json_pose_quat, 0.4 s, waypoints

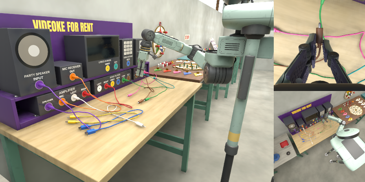R 694 -51 111, 18 6 -98, 26 -96 -1, 13. Base. Camera 102 976 369, 49 -82 -31, -86 -52 1
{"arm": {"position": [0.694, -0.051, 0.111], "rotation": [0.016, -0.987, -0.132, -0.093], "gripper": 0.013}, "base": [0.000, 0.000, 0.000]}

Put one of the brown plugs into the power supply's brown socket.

{"arm": {"position": [0.707, -0.123, 0.106], "rotation": [0.007, -0.994, -0.055, -0.093], "gripper": 0.000}}
